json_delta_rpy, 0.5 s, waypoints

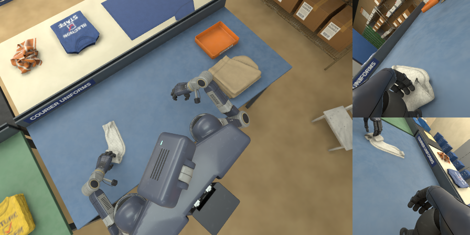R 332 -346 973, 0 0 -100, 79 61 0, 44, tips 15 17 124, 21 76 125, 4 76 125, -13 77 122, -28 79 109. L 410 190 834, 12 -16 -98, -55 81 -20, 39, tips 15 -20 124, 21 -74 125, 4 -74 125, -13 -74 122, -28 -76 109. Base. Camera 17 27 2016, 23 -24 -94, -74 -67 -1

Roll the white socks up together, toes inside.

{"right": {"position": {"x": 0.6, "y": 0.0, "z": -0.5}, "grip": 0.45, "thumb": {"thumb_x": 0.1, "thumb_y": -0.2, "thumb_z": 0.0}, "index": {"index_x": 0.0, "index_y": 0.1, "index_z": 0.0}, "middle": {"middle_x": 0.0, "middle_y": -0.1, "middle_z": 0.0}, "ring": {"ring_x": 0.0, "ring_y": 0.1, "ring_z": 0.0}, "little": {"little_x": 0.1, "little_y": -0.1, "little_z": 0.0}}, "left": {"position": {"x": 0.6, "y": -0.6, "z": -14.9}, "rotation": {"roll": 0.9, "pitch": 0.3, "yaw": -0.1}, "grip": 0.40, "thumb": {"thumb_x": -0.2, "thumb_y": 0.2, "thumb_z": 0.0}, "index": {"index_x": -0.1, "index_y": 0.5, "index_z": 0.0}, "middle": {"middle_x": 0.0, "middle_y": -0.1, "middle_z": 0.0}, "ring": {"ring_x": 0.0, "ring_y": -0.1, "ring_z": 0.0}, "little": {"little_x": 0.0, "little_y": -0.2, "little_z": 0.0}}, "base": {"forward": 0.1, "left": 0.0, "turn_left": 0.0}}
